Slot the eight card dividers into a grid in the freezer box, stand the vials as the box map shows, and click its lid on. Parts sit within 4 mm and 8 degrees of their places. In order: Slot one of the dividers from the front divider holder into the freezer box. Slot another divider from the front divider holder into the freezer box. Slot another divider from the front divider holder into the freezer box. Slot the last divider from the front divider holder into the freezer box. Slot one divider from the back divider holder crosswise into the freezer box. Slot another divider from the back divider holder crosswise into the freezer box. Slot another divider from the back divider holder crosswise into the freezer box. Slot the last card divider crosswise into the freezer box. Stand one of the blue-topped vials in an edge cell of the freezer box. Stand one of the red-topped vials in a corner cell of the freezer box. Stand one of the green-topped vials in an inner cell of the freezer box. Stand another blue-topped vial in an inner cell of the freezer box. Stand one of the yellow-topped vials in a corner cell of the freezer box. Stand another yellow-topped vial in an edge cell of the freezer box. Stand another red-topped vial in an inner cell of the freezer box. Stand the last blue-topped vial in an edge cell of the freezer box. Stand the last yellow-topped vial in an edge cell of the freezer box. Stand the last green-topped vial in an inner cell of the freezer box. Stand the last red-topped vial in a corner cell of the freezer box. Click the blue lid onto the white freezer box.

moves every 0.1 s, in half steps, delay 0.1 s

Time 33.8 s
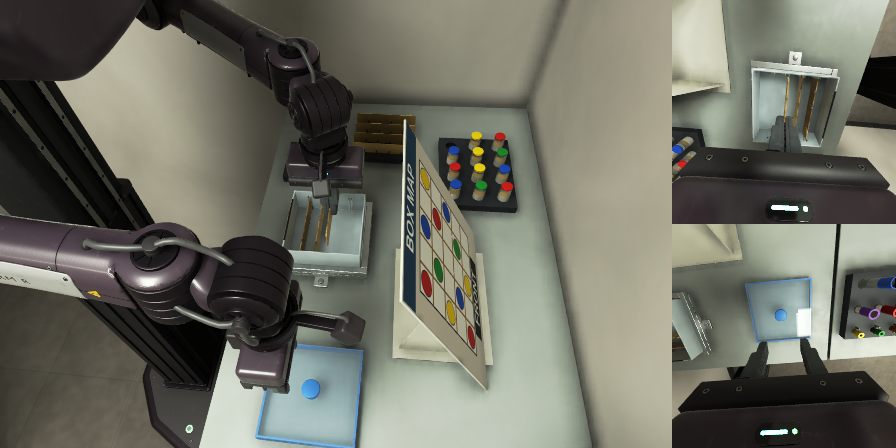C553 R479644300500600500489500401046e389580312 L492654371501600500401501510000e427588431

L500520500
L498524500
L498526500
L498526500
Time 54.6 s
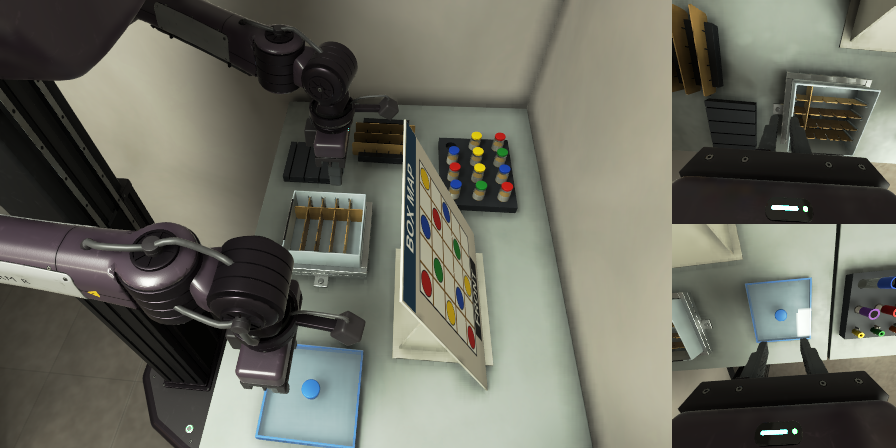C553 R479644300500600500489500401046e390580312 L496655393500600500489500401017e415585430

L542500599
L540500600
L540500600502502500500
L541500602
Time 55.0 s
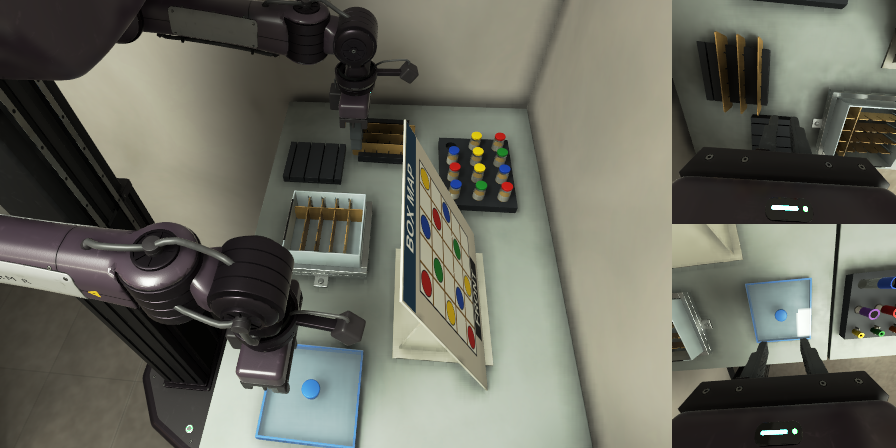C553 R479644300500600500489500401046e390580312 L505655415499600499487499401017e415586420

L541506595
L537516586500502500500
L527526566
L512534534
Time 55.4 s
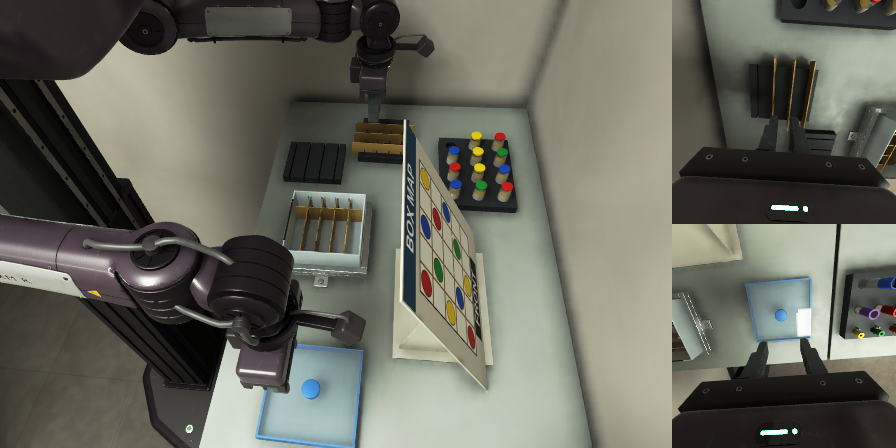C553 R479644300500600500489500401046e389580312 L514658435499600499486499401017e426589416

L503528512
L498512502
hold
hold
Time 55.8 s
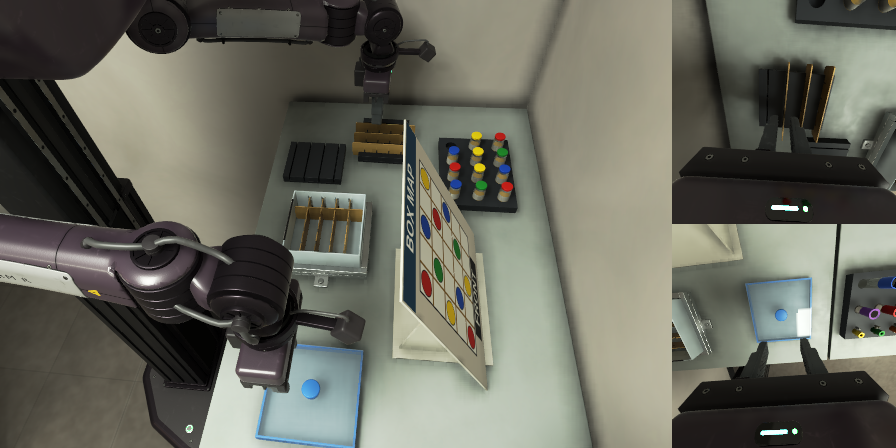C553 R479644300500600500489500401046e389580312 L515663438499600499486499401017e429590417

hold
hold
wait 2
L514502497
L526508496502500498500
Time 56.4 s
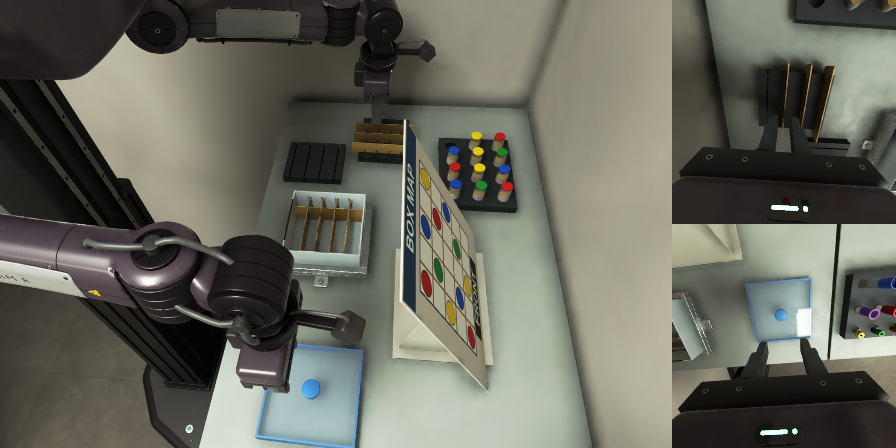C553 R479644300500600500489500401046e389580312 L515663438499600500486500401017e429590417

L522518497
L510526498
L502526500
L498522500
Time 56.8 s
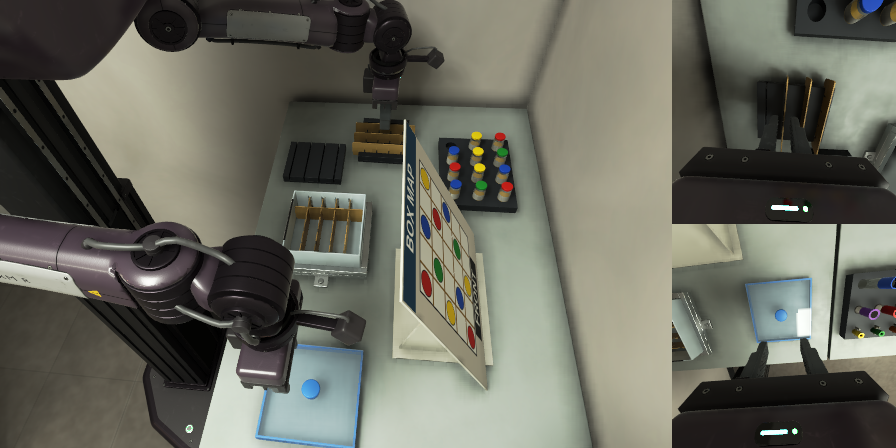C553 R479644300500600500489500401046e389580312 L519667437500600500486500401017e433590419

L498512500
L498504500
hold
L498498498500498500484
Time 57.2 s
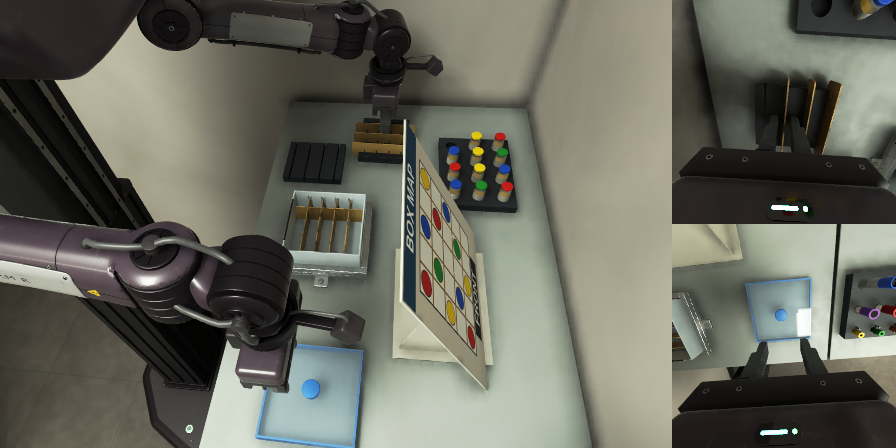C553 R479644300500600500489500401046e389580312 L519670437500600500486500401017e434590419

hold
hold
hold
hold
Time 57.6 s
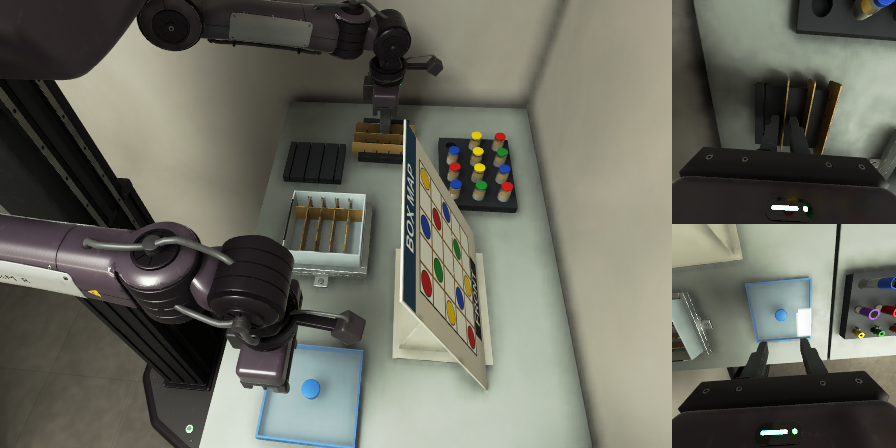C553 R479644300500600500489500401046e389580312 L519670437500600500487500401007e434590419

hold
hold
hold
L498480500
L498456500
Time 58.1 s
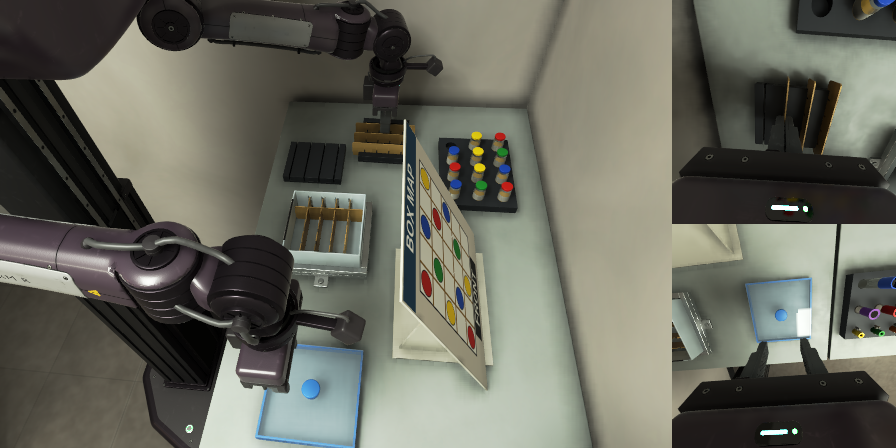C553 R479644300500600500489500401046e389580312 L519670437500600500487500401000e434590419

L497434497
L493424487
L478440458
L463468426
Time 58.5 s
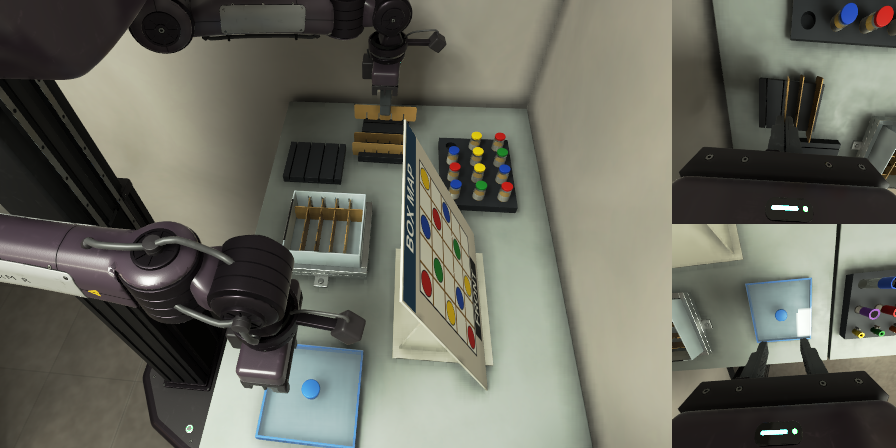C553 R479644301500600500489500401046e389580312 L519656435501600500487500401000e431590417

L453488406
L450498402500498500500
L452502402
L454502402498498500500
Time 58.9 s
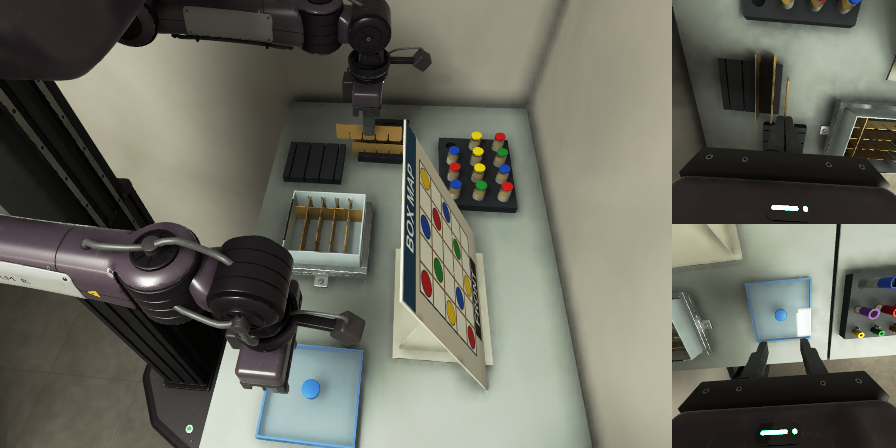C553 R479644300500600500489500401046e389580312 L509653414501600501487501401000e420588420

L452500404
L452500404
L452500402500498500500
L452500404
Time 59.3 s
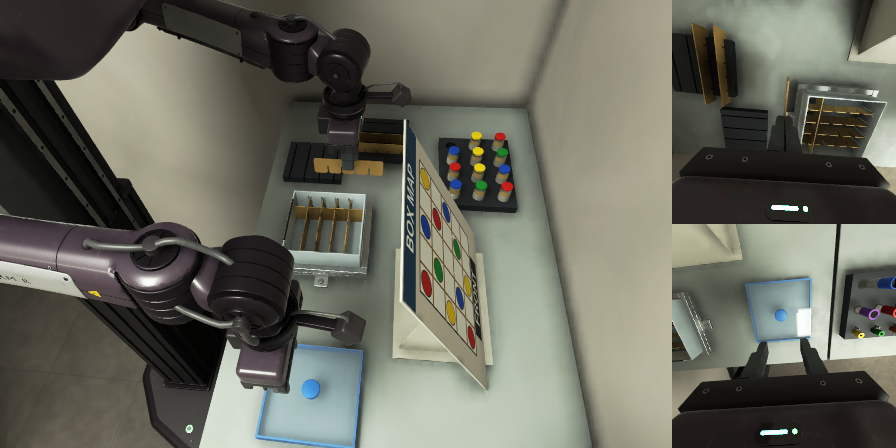C553 R479644300500600500489500401046e390580312 L498654393500600500488500401000e416586428

L457500417
L465500434
L478500456498498500500
L487500476
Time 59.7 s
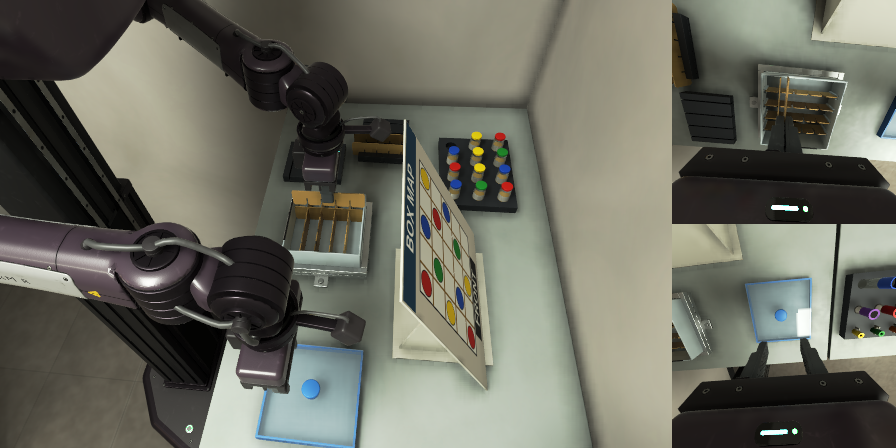C553 R479644300500600500489500401046e390580312 L490654376500600501489501401000e422587434

L494500489
hold
L498498500
hold
hold
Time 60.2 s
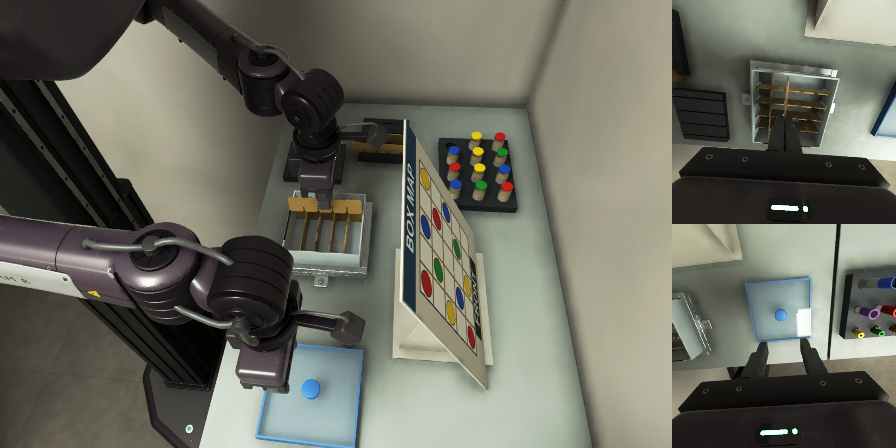C553 R479644300500600500489500401046e389580312 L489654374500600500490500400000e423587433

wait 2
L498510500500502500500
L498520500500504500500
L500524502
L498526502
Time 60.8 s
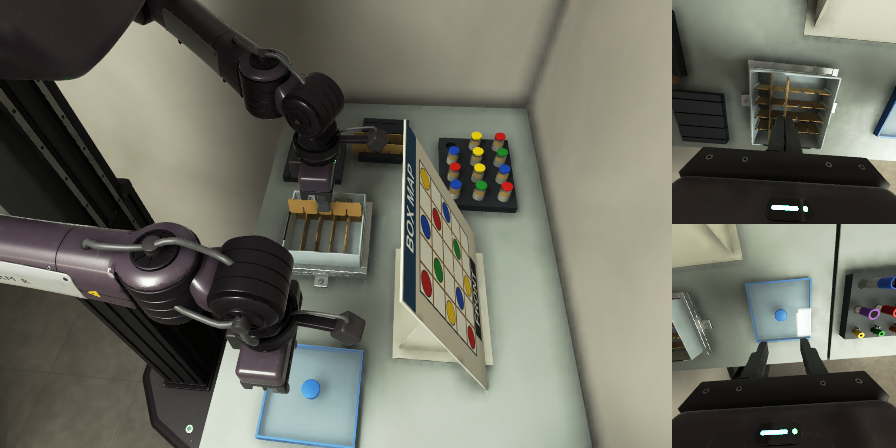C553 R479644300500600500489500401046e389580312 L489656374500600500489500401000e423587433

L498526500
L498526498
L498526500
L498526502
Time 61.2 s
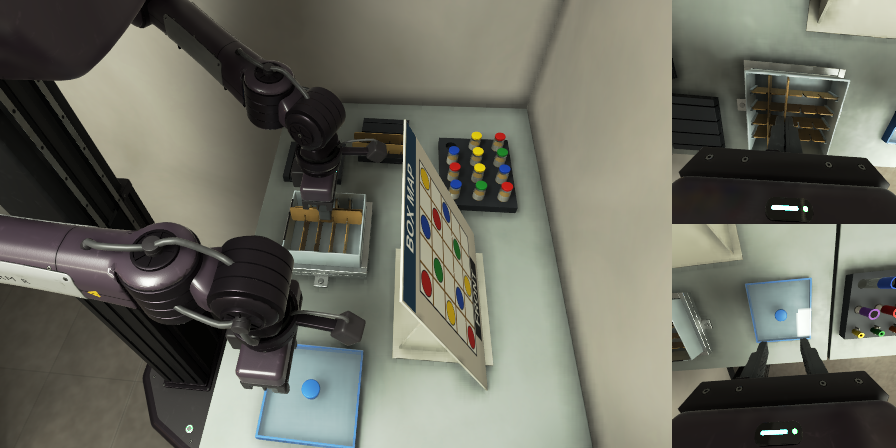C553 R479644300500600500489500401046e389580312 L489662374500600500488500401000e422587431

L500524500
L500522500e497502484
L498512500
hold
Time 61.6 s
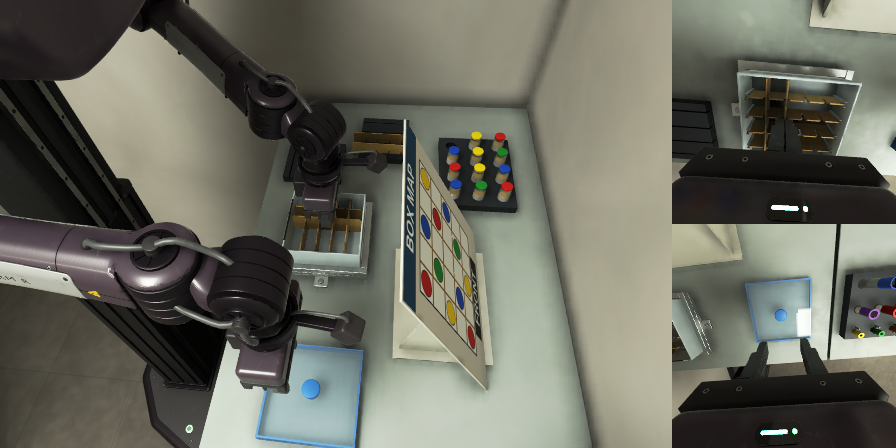C553 R479644300500600500489500401046e389580312 L490668374500600500488500401000e422588428

hold
hold
L498500500500500500516
hold
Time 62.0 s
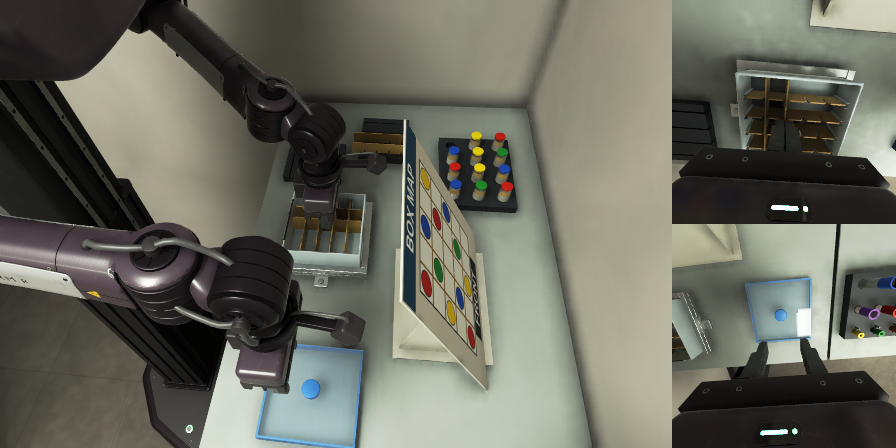C553 R479644300500600500489500401046e389580312 L489668374500600500488500401000e422588428

hold
hold
hold
hold
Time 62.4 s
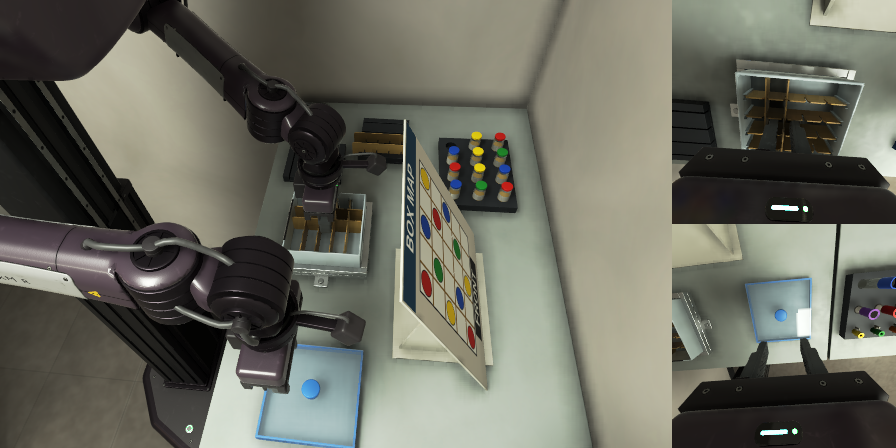C553 R479644300500600500489500401046e390580312 L489668374500600500488500401017e422588428

hold
L498484502
L498462502
L502446510
L507440523
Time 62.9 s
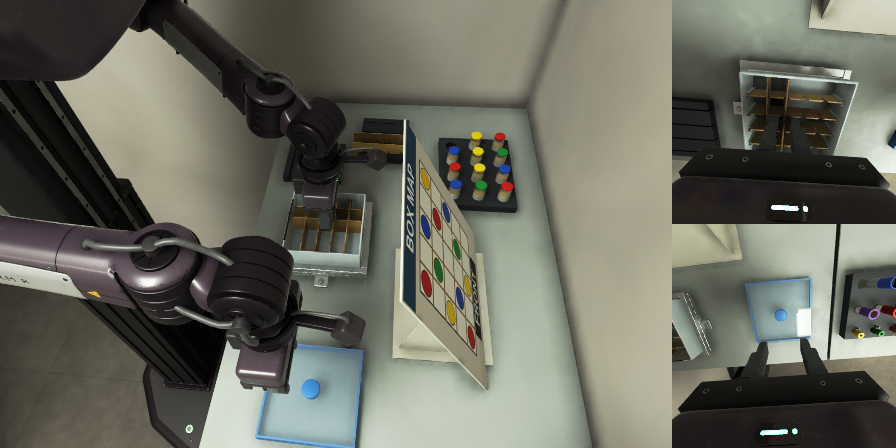C553 R479644300500600500489500401046e389580312 L490664374500600500488500401017e422588429

L521456549
L536482578500502500500
L541496595
L542498597
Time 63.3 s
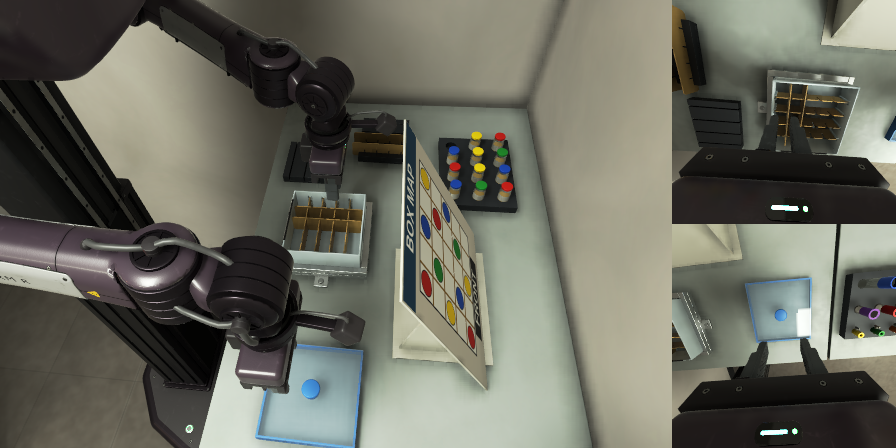C553 R479644300500600500489500401046e390580312 L494655385500600500488500401017e418586431

L540500598
L540500600500502500500
L540500600
L542500597
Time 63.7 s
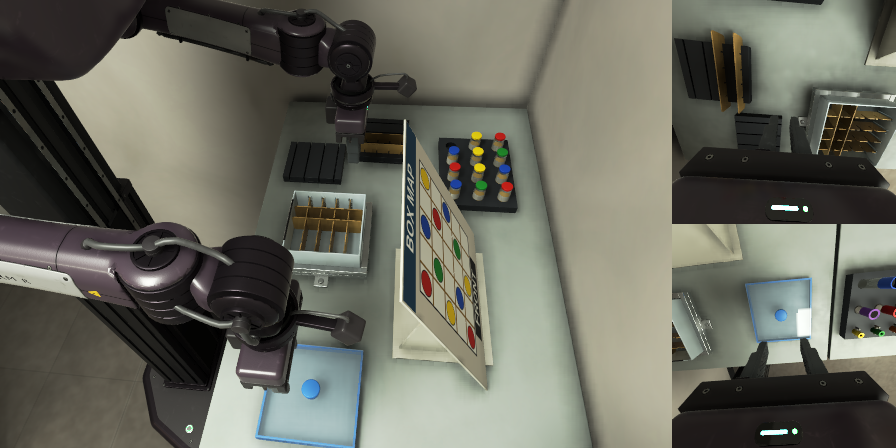C553 R479644300500600500489500401046e390580312 L504655406500600499487499401017e416587422

L539508592
L537518584502502500500
L525528558
L510534526
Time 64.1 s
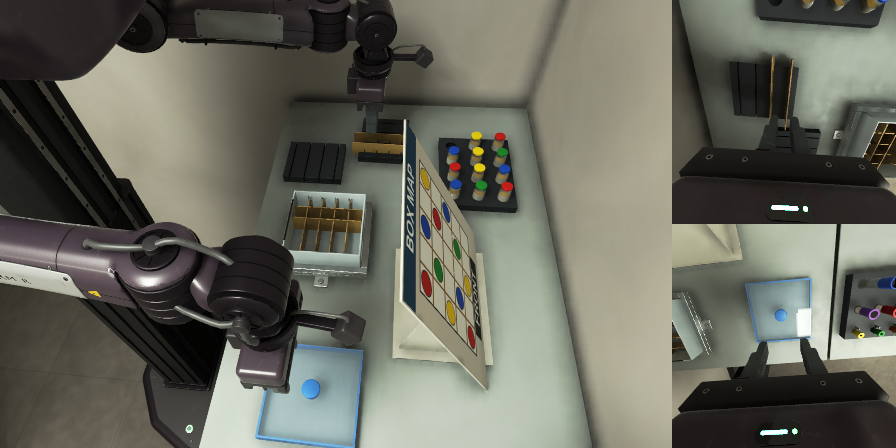C553 R479644300500600500489500401046e389580312 L513658426499600499486499401017e424589417

L500524508
L498508500
L498500498
hold
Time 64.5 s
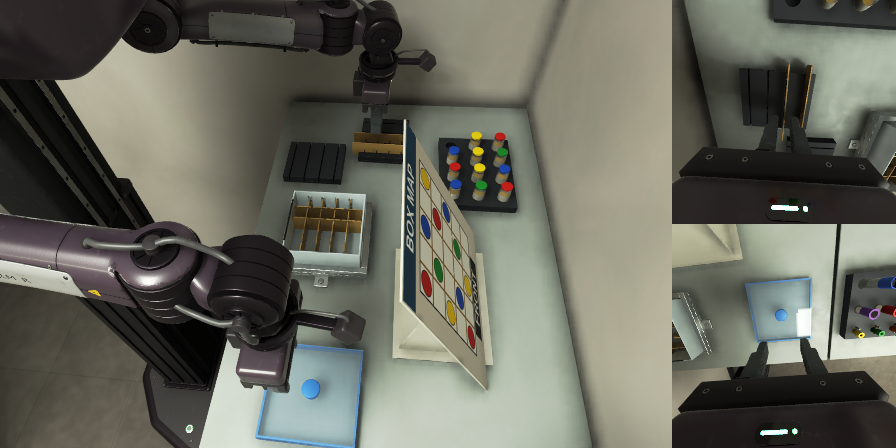C553 R479644300500600500489500401046e389580312 L514663430500600500486500401017e427589417

hold
hold
hold
L512502497
L524508497500498498500
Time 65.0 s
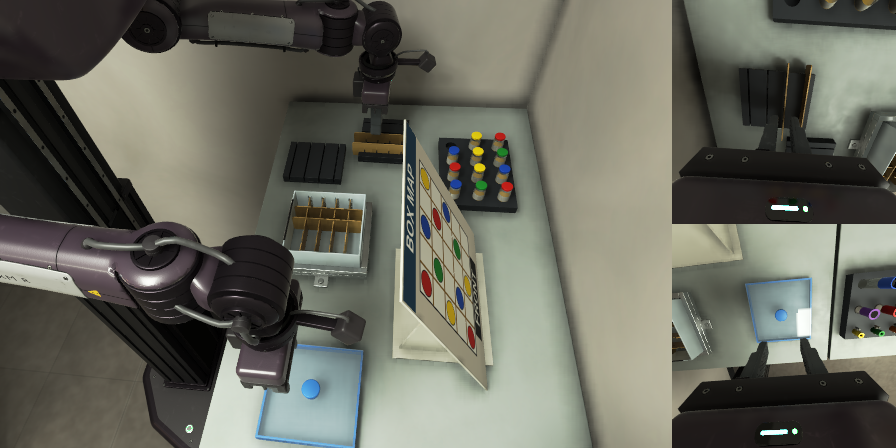C553 R479644300500600500489500401046e389580312 L514663430500600500486500401017e427589417

L522518497
L510528500
L502528500
L498522498
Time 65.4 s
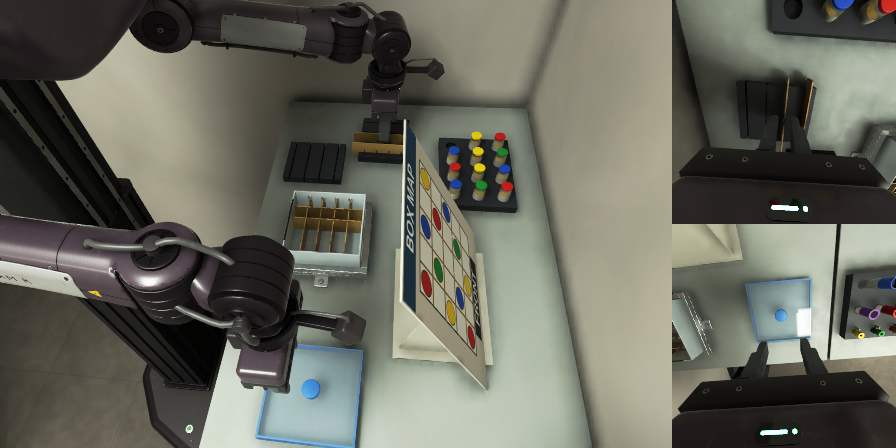C553 R479644300500600500489500401046e389580312 L519668430500600500486500401017e431590418

L498512498
L498502500
hold
L498498500500500500484
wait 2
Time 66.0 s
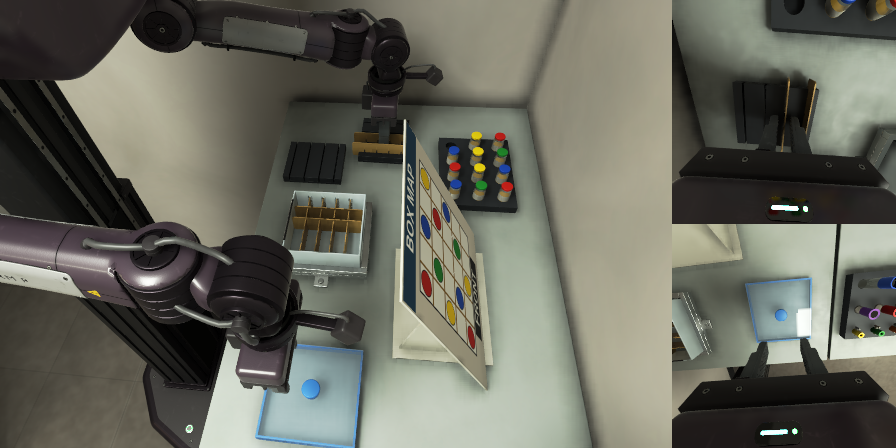C553 R479644300500600500489500401046e389580312 L518670430500600500486500401017e432590418

hold
hold
hold
hold
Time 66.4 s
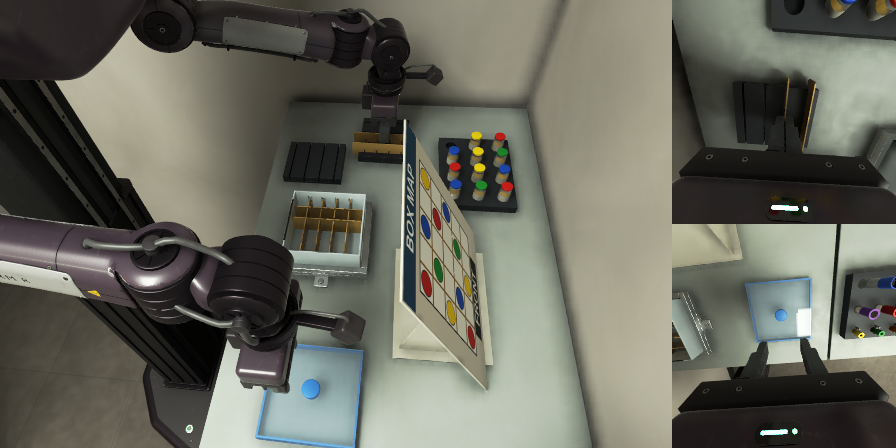C553 R479644300500600500489500401046e389580312 L519670430500600500486500401000e432590418

hold
L498480498
L498458498
L497434497
L492424492
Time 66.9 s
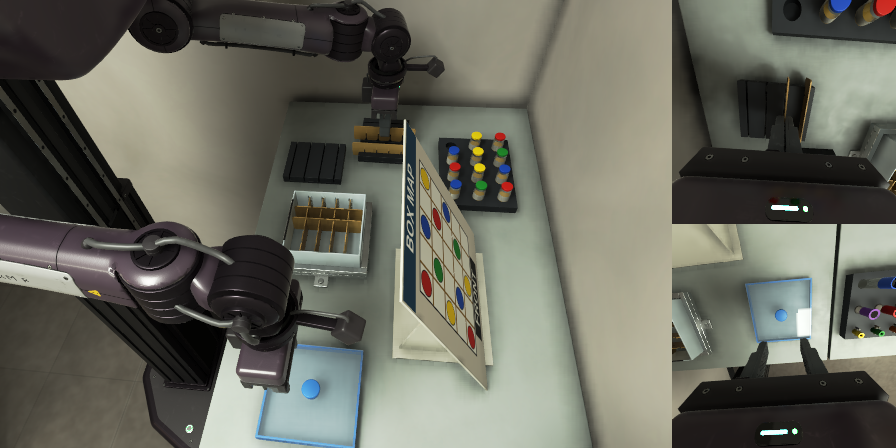C553 R479644300500600500489500401046e389580312 L518664429500600500486500401000e431590418

L479442460
L463466426
L454486410
L453496406500498500500
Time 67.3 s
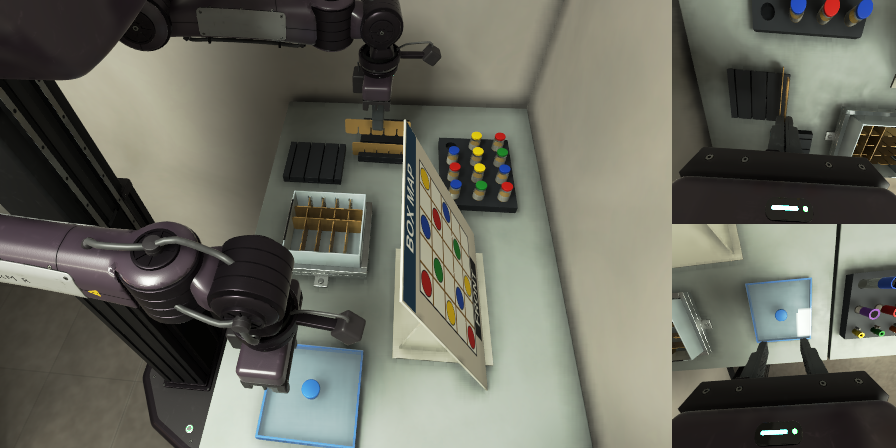C553 R479644300500600500489500401046e389580312 L513653418501600500486500401000e424589418

L452502404
L452502404
L452502404
L452500404498498500500
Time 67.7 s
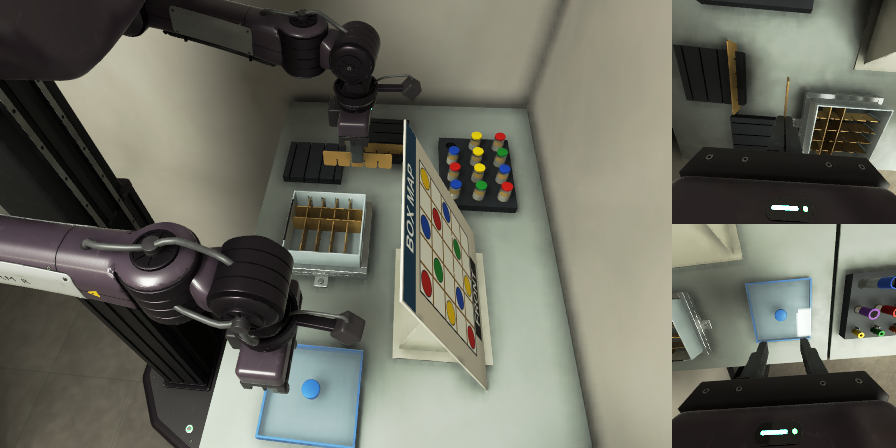C553 R479644300500600500489500401046e389580312 L503653397501600500487500401000e418587425

L452500404
L455500406
L458500419500500500500
L465500434
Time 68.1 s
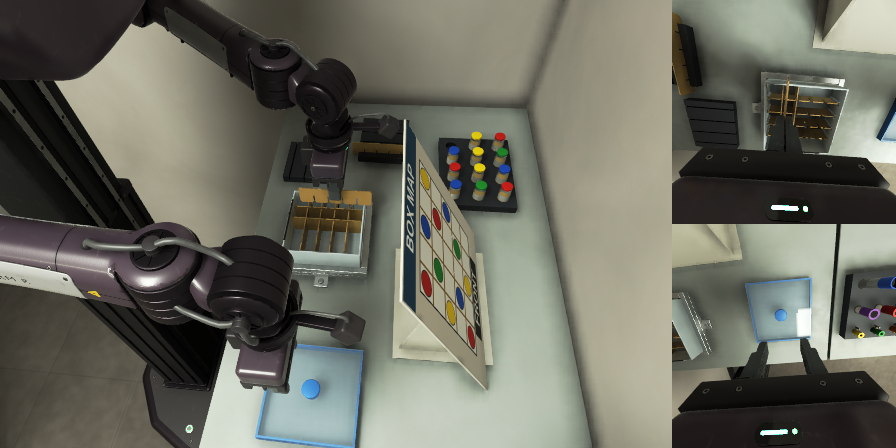C553 R479644300500600500489500401046e389580312 L493654376501600500488500401000e422587432

L476500456
L487498476
L494498491
hold
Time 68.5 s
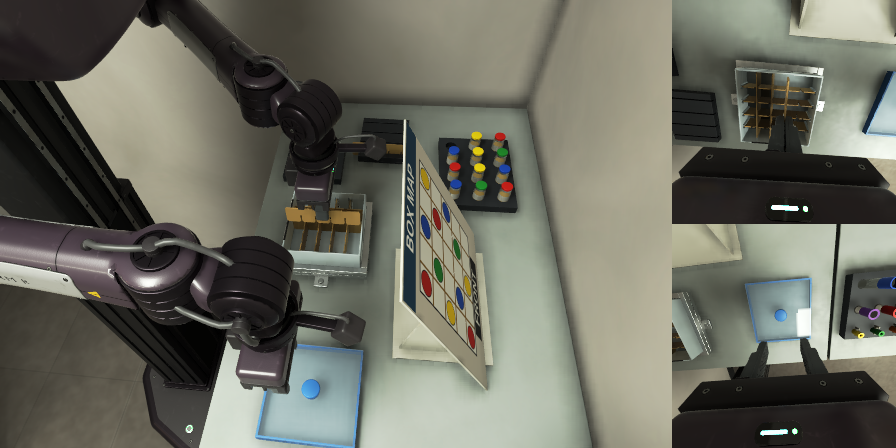C553 R479644300500600500489500401046e389580312 L489654368501600500488500401000e427588432

hold
hold
hold
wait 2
L498510500
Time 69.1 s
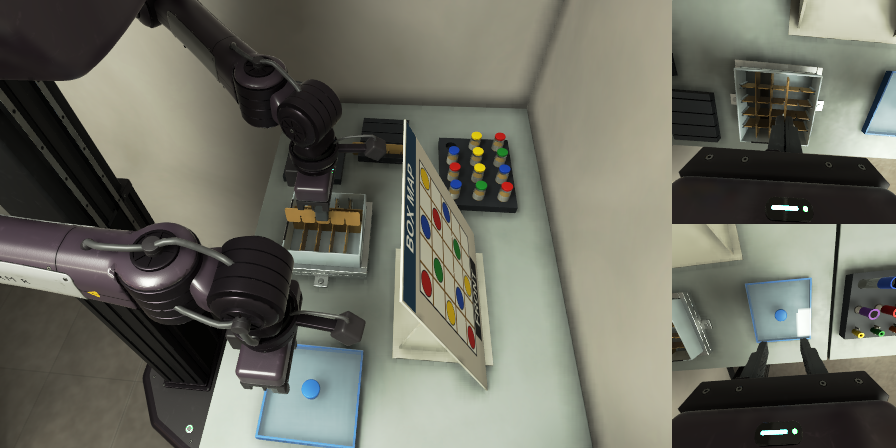C553 R479644300500600500489500401046e389580312 L489654368501600500488500401000e426588432

L498520500500498502500
L498524500
L500526500
L500528502
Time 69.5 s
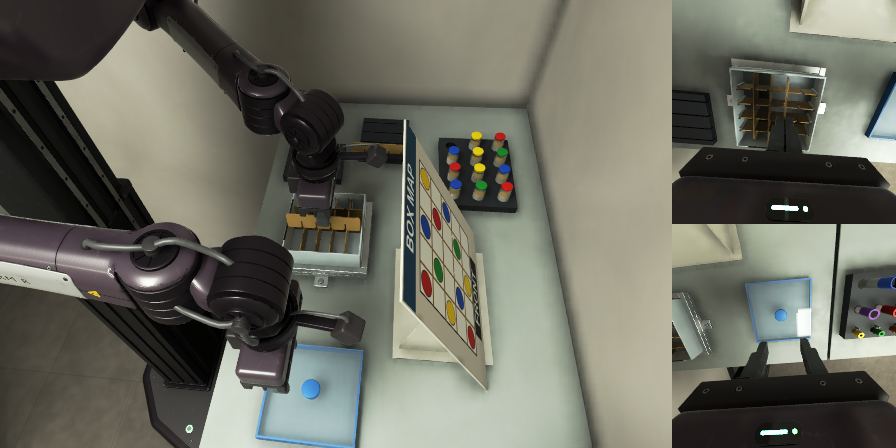C553 R479644300500600500489500401046e389580312 L489658368500600500489500401000e426588430

L498526502
L498526500
L498526500
L498524500
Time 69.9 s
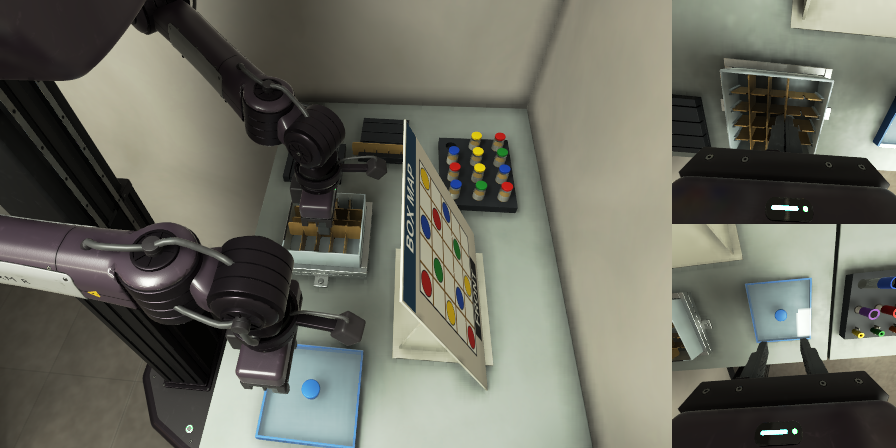C553 R479644300500600500489500401046e389580312 L489665368499600500489500401000e426589428

L498522500
L498512500
hold
hold
L498502502500500500516
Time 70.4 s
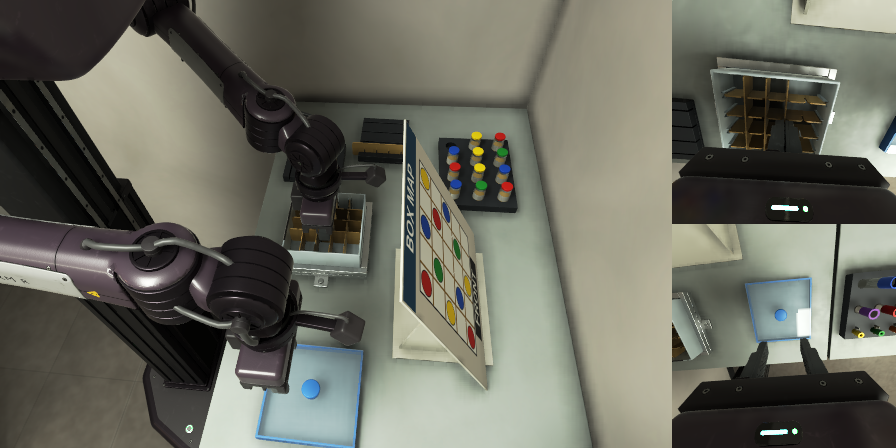C553 R479644300500600500489500401046e389580312 L489668368500600500489500401000e426589427

hold
hold
hold
hold
L498498500
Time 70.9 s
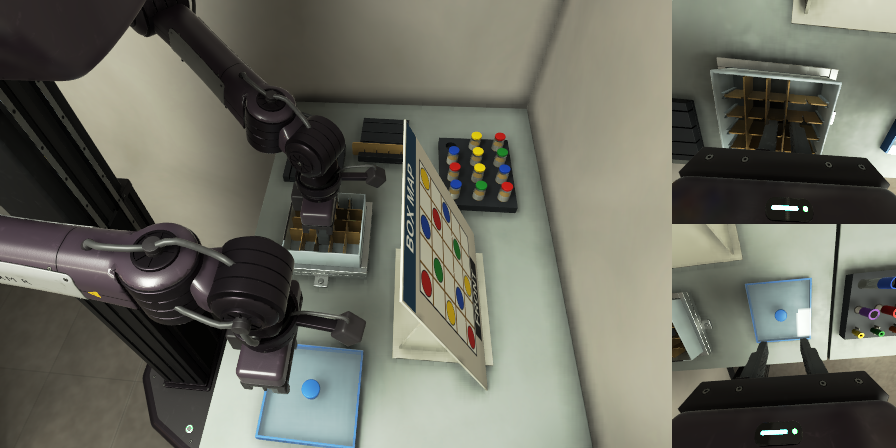C553 R479644300500600500489500401046e390580312 L489669368500600500489500401017e426589427

L498486500
L498464500
L501448506
L506442519
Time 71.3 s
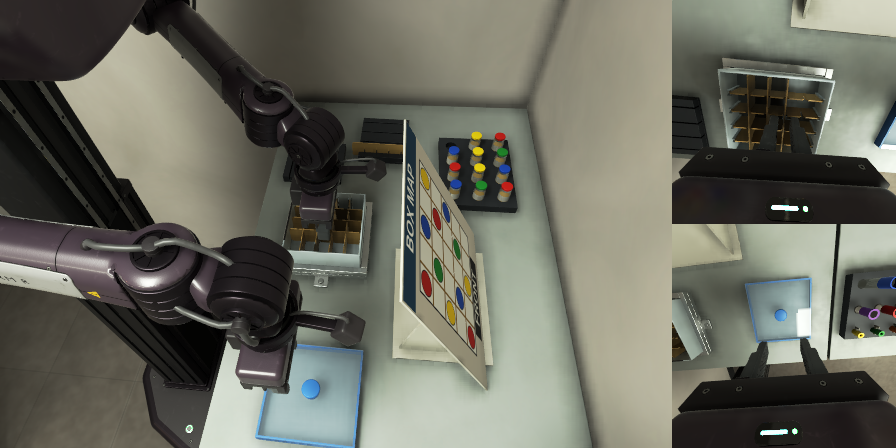C553 R479644300500600500489500401046e389580312 L489663368500600500489500401017e426589428

L515452542
L530476571500502500500
L539494592
L541498595
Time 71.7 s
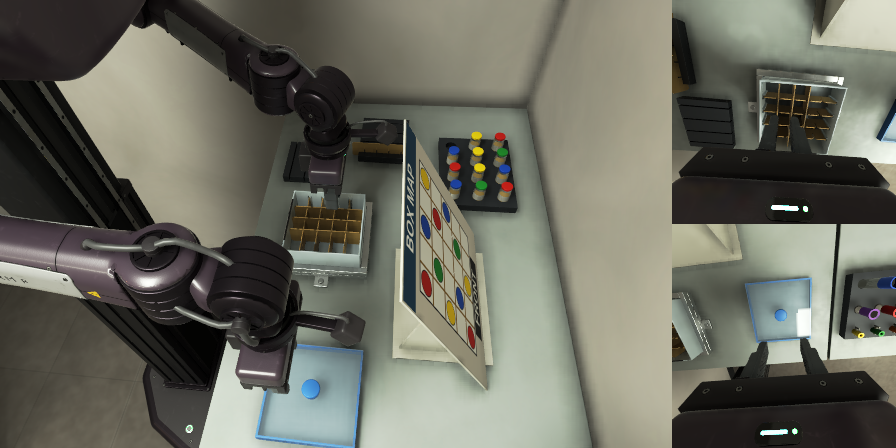C553 R479644300500600500489500401046e389580312 L494655380500600500488500401017e422587431

L542500597500502500500
L540500598
L540500598
L540500598
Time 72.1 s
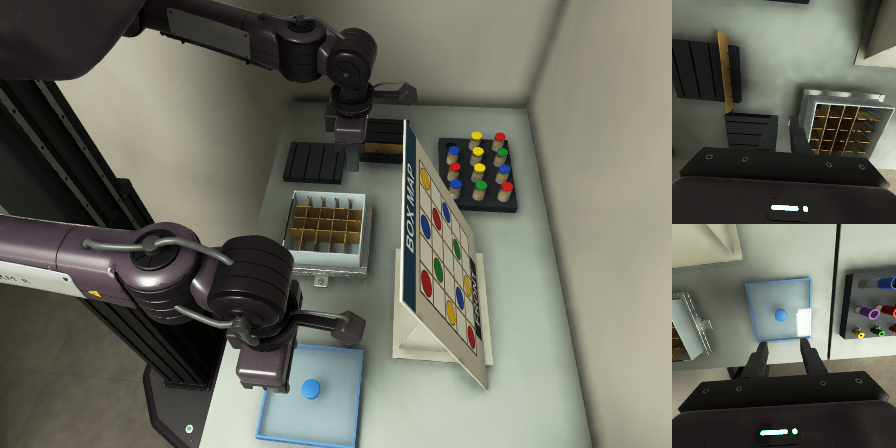C553 R479644300500600500489500401046e390580312 L503655401499600500487499401017e417587425

L539506592
L535518584500502500500
L526528562
L513534532502500498500
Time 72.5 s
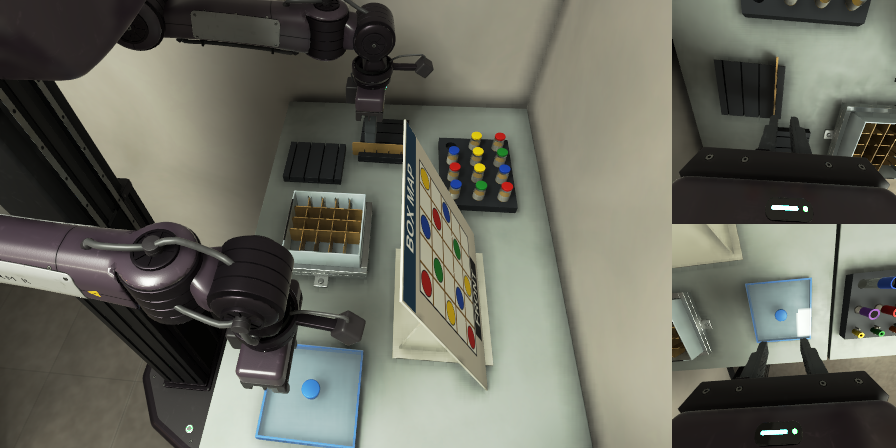C553 R479644300500600500489500401046e389580312 L512658420499600499487499401017e422588418

L503526512
L498510502
hold
hold
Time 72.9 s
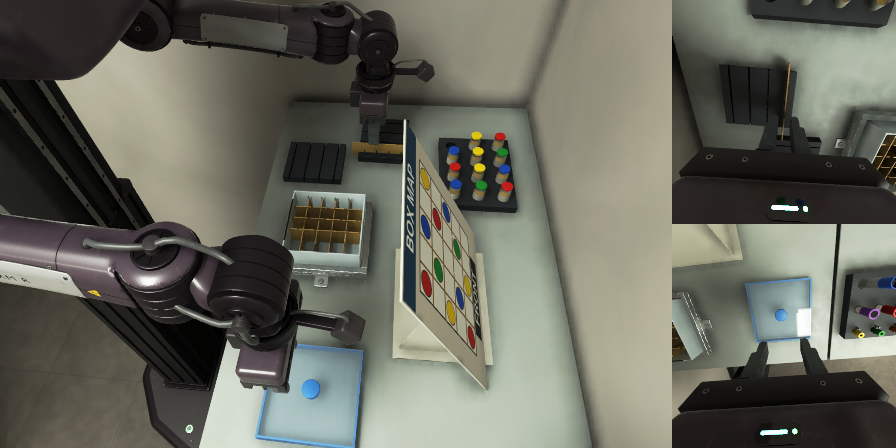C553 R479644300500600500489500401046e389580312 L513663423500600500487500401017e424589418

L498500500
hold
hold
hold
L514502497
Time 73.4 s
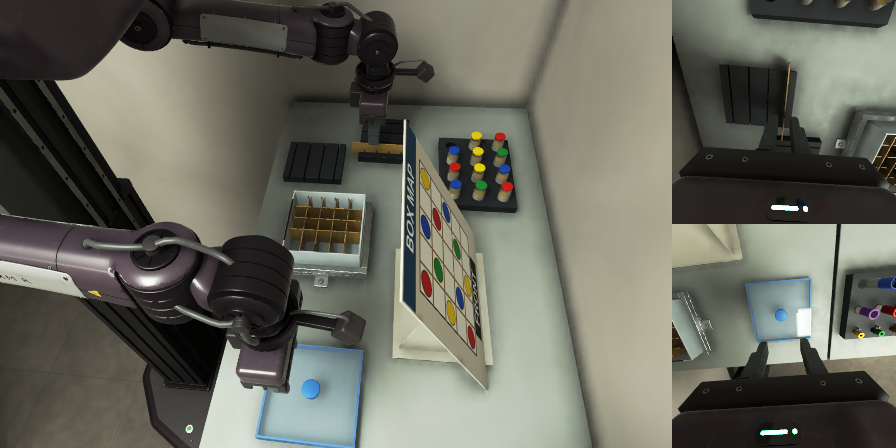C553 R479644300500600500489500401046e389580312 L513663423500600500487500401017e424589418

L526506496
L522516497
L510526498
L502528498
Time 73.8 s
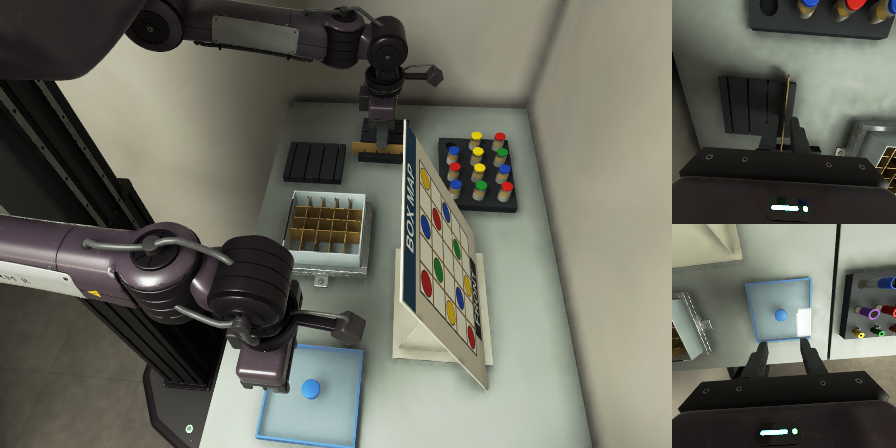C553 R479644300500600500489500401046e389580312 L517666422500600500487500401017e429590419

L500522498
L498512500
L498504500
hold
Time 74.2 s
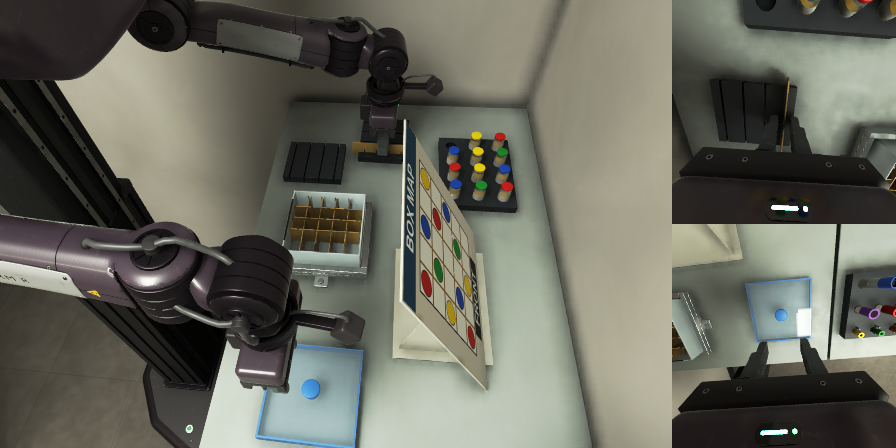C553 R479644300500600500489500401046e389580312 L517670422500600500487500401017e430590419

L498498500500502500484
hold
L498498500500500500500
hold
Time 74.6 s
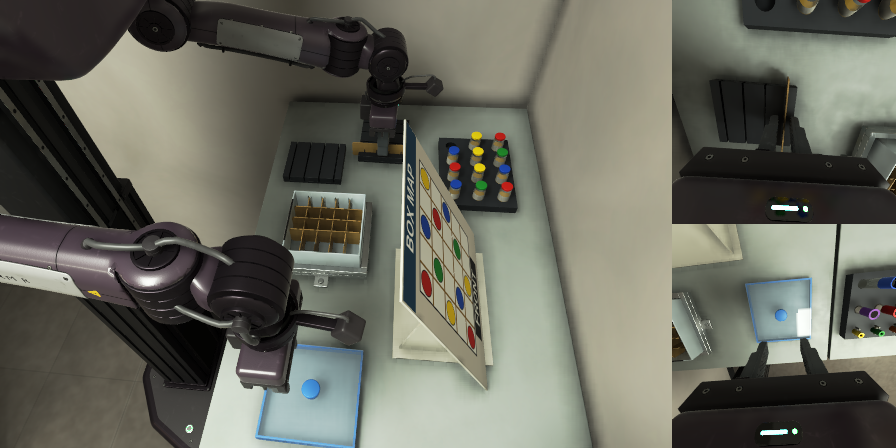C553 R479644300500600500489500401046e389580312 L517670422500600500486500401017e430590419

hold
hold
hold
hold
L498480500
